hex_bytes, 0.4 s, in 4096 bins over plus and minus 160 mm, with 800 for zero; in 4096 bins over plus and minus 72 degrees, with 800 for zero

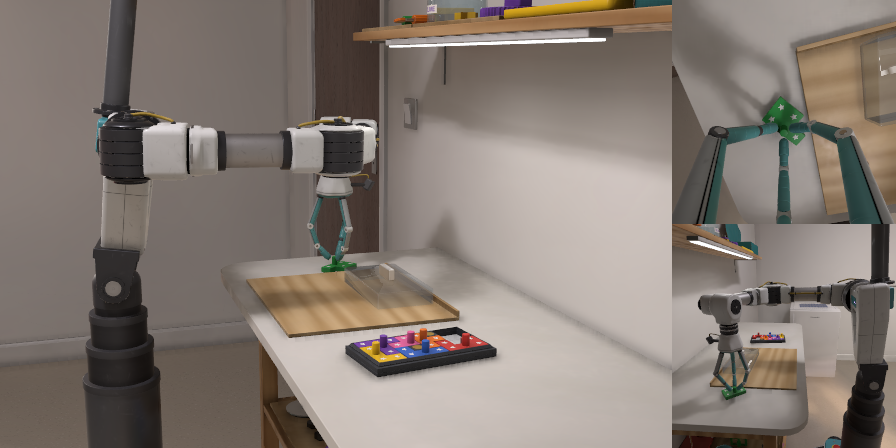R -6 469 1979, -1 100 0, -45 0 -89, 19, tips 0 -17 199, 14 8 198, -13 7 198. Camera 506, 0 19 98, 100 1 0

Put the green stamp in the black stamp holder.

80780B827800800800E738007DE8128258178197DB80F819
